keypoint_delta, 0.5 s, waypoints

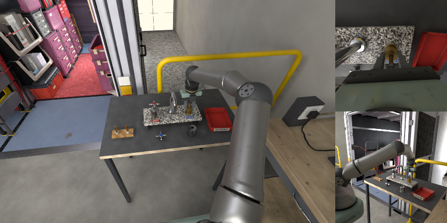R 127 633 690, 0 100 0, 98 0 20, 35. Base. Head -8 44. Camera 736, 0 70 72, 100 0 0

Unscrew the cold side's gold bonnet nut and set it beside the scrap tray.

R500496500487501489512501511 B500501500
